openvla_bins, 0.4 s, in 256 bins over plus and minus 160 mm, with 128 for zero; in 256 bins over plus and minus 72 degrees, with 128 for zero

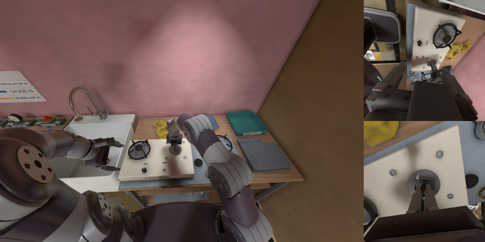R -46 181 832, 0 72 70, 99 8 -9, 11. L -287 161 542, 30 43 85, -8 -88 48, 94. Base. Camera 824, 0 -72 -69

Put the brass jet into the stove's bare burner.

128 125 125 128 128 128 21 128 128 128 128 128 128 255 128 128 128
